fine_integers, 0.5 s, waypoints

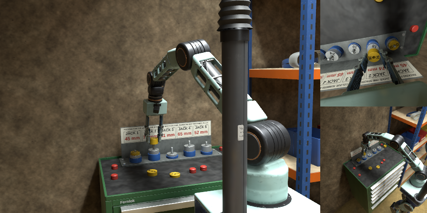R 678 148 114, 20 3 -98, -12 99 0, 41. Base. Camera -647 432 440, 96 -23 -13, -24 -97 -3
67806,14848,11448,-1725,29352,248,4114,0,0,0

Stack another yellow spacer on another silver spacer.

67810,14874,8690,-1724,29290,366,5427,-21,-2,1
